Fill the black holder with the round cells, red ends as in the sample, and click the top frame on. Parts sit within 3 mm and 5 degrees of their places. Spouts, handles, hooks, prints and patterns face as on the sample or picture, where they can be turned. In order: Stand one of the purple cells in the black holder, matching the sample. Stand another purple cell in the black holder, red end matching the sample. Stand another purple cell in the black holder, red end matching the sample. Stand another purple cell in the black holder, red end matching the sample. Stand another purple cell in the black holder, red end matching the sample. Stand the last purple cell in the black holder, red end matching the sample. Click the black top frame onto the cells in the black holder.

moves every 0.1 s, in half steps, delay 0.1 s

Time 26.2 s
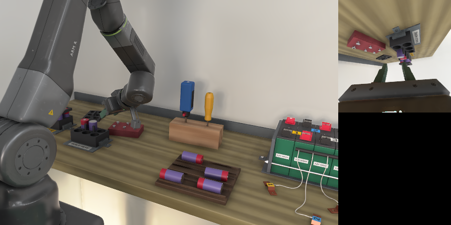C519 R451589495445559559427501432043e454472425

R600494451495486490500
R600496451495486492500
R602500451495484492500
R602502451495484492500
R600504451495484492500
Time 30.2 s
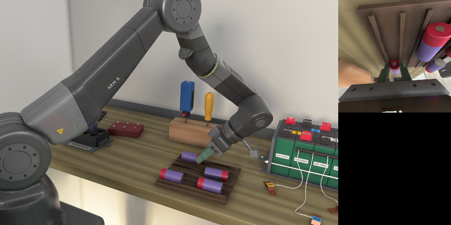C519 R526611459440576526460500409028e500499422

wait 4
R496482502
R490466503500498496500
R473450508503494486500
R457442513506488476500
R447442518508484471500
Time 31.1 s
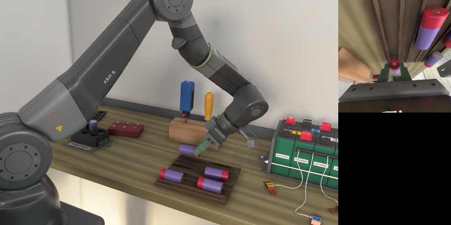C519 R523603461445579526462504407028e495493421

R440452520508482469500
R434460521508480469500
R432464523506480466500
R430466525506480466500
R430470525508480467500
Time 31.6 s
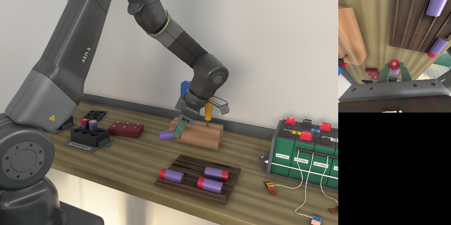C519 R506592467466591524483519403028e471475418

R430474523508480469500
R428474523508480469500
R428476525508480469500
R428478525508480467500
R428482525508480467500
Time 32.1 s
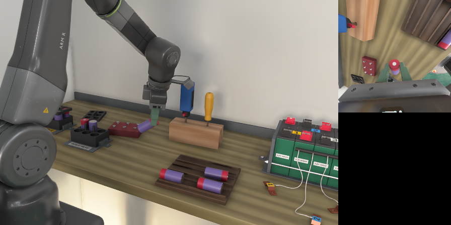C519 R487585474491596527509527404028e448465411

R428484525506480468500
R428484525506482468500
R430486525506482466500
R430488525506480466500
R430488525506480466500
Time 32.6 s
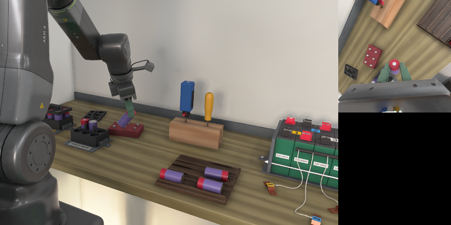C519 R468582481516593532534526410028e433461404

R428490525508482467500
R428492525508482467500
R430496525506482466500
R432496527506482466500
R432498527506482466500
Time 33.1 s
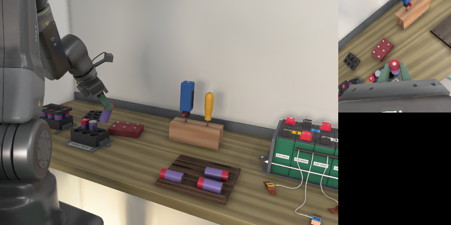C519 R449580488538583542556516419028e425461406

R432500527506484466500
R432506525506486466500
R434512523506488470500
R451520519503492482500
R471522510
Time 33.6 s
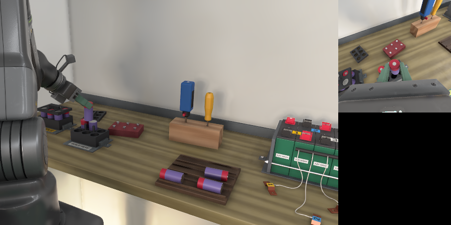C519 R430582495554567552569501428028e414465417

R490514503500498498500
hold
hold
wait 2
R502498498
R504498496
